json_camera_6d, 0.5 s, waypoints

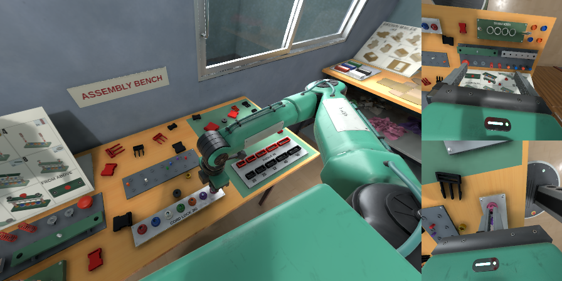R 8 162 568, 0 68 73, 51 63 -59, 7. L -503 151 246, 0 68 73, -91 31 -28, 110. Base. Camera 570, 0 -68 -74
{"right": {"position": [0.008, 0.162, 0.568], "rotation": [0.862, -0.374, 0.342, 0.507, 0.631, -0.587], "gripper": 0.007}, "left": {"position": [-0.503, 0.151, 0.246], "rotation": [0.418, 0.664, -0.620, -0.908, 0.309, -0.282], "gripper": 0.110}, "base": [0.000, 0.000, 0.000]}

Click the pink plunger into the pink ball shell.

{"right": {"position": [0.009, 0.161, 0.566], "rotation": [0.862, -0.375, 0.341, 0.507, 0.632, -0.586], "gripper": 0.000}, "left": {"position": [-0.503, 0.151, 0.245], "rotation": [0.418, 0.664, -0.620, -0.908, 0.308, -0.283], "gripper": 0.110}, "base": [0.000, 0.000, 0.000]}
